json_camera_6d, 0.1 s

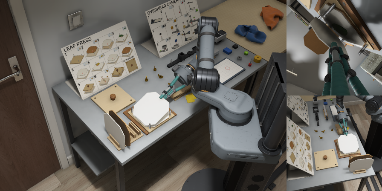R 97 12 1644, -71 69 -17, 28 49 83, 6. Base. Camera 2057, 1 -71 -71
{"arm": {"position": [0.097, 0.012, 1.644], "rotation": [-0.649, -0.538, 0.538, 0.280, 0.488, 0.827], "gripper": 0.006}, "base": [0.000, 0.000, 0.000]}

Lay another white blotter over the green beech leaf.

{"arm": {"position": [0.095, 0.016, 1.647], "rotation": [-0.648, -0.539, 0.537, 0.283, 0.484, 0.828], "gripper": 0.000}, "base": [0.000, 0.000, 0.000]}
